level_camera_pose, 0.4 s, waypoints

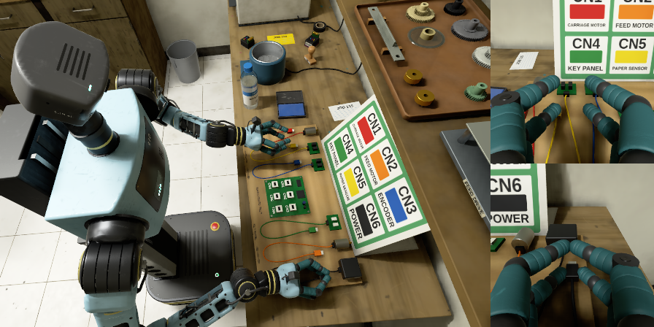R 159 828 120, 97 24 10, 11 0 -99, 0, tips 19 -9 129, 19 5 128, -19 14 131, -19 -14 131. L 75 760 539, 96 28 9, 9 0 -100, 26, tips 19 21 131, 19 -21 131, -19 -21 131, -19 21 131. Base. Camera 879, -6 86 51, 100 7 0
R540707280597524510511500401000t500500500i500500500m500500500r500500500 L519690385596528509509500400026t500500500i500500500m500500500r500500500 B500500500

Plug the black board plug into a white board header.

R540706280596524511511500401010t500496502i500508503m500500501r500501500 Lt500499500i500500501m500500501
